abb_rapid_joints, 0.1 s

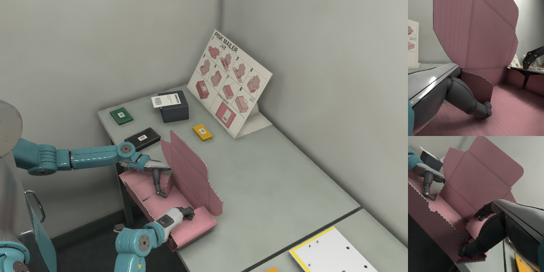R joints 26 29 -41 125 7 -65 39, 485 -83 77, 32 19 -93, 89 29 36, 82, tips 16 -3 124, 21 94 126, 4 95 125. L joints 30 23 -26 73 105 -40 -29, 559 96 18, 1 -85 -53, -92 20 -34, 57, tips 22 -12 120, 21 -85 125, 4 -84 125. Torso joints 295. Base. Camera 224 -707 1037, 37 65 -66, 87 -49 0
T_ROB_R: MoveAbsJ [26.2,29.2,-41.2,125.1,6.5,-65.0,38.8], vmax, fine, tool0;
T_ROB_R: g_MoveTo 82.4;
T_ROB_R: Set_thumb [16.5,-2.9,124.0];
T_ROB_R: Set_index [21.5,94.1,125.6];
T_ROB_R: Set_middle [3.6,94.8,124.6];
T_ROB_L: MoveAbsJ [29.7,23.4,-25.7,73.0,105.0,-39.6,-28.9], vmax, fine, tool0;
T_ROB_L: g_MoveTo 57.3;
T_ROB_L: Set_thumb [22.2,-11.9,120.2];
T_ROB_L: Set_index [21.0,-84.5,125.1];
T_ROB_L: Set_middle [4.2,-84.0,125.1];
Set_torso [294.6];
Set_base [0.0,0.0,0.0];

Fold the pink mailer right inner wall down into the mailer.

T_ROB_R: MoveAbsJ [27.5,28.7,-41.2,123.4,7.7,-65.1,38.2], vmax, fine, tool0;
T_ROB_R: g_MoveTo 79.1;
T_ROB_R: Set_thumb [14.4,0.3,125.0];
T_ROB_R: Set_index [21.4,94.0,125.6];
T_ROB_R: Set_middle [3.6,94.8,125.6];
T_ROB_L: MoveAbsJ [28.8,22.1,-25.0,71.9,104.9,-39.2,-33.8], vmax, fine, tool0;
T_ROB_L: g_MoveTo 65.6;
T_ROB_L: Set_thumb [-10.2,-3.1,116.0];
T_ROB_L: Set_index [21.3,-84.1,125.1];
T_ROB_L: Set_middle [4.3,-84.1,125.1];
Set_base [0.0,-0.1,0.0];
